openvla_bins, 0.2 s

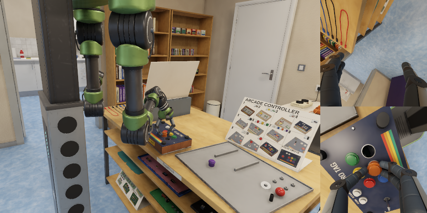R 27 149 1173, -4 96 28, -98 2 -20, 25, tips 0 -21 145, 12 21 146, -12 21 147. L -501 -23 1464, -20 64 74, -51 58 -63, 126, tips 0 75 145, 12 -74 147, -12 -74 147. Base. Camera 1366, 4 -96 -29

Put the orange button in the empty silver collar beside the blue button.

128 128 129 127 128 128 21 128 128 128 128 128 128 128 128 128 128 128 128 128 128 128 255 128 128 128 128 128 128 128 128 128 128 128 128
